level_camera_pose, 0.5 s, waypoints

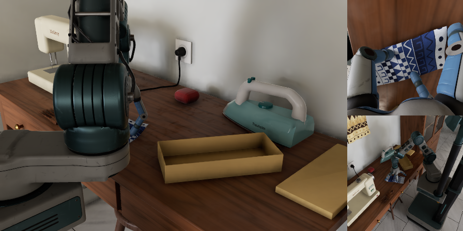R -148 470 967, 0 100 0, 100 0 7, 58, tips 0 -46 158, 114 0 145, 0 31 157, -114 0 145. Camera 488, 0 40 92, 100 1 0
R463617492500600500600500507058t500500500i500500500m500500500r500500500

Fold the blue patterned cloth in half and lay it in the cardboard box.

R460617492500600500590500456058t500499500
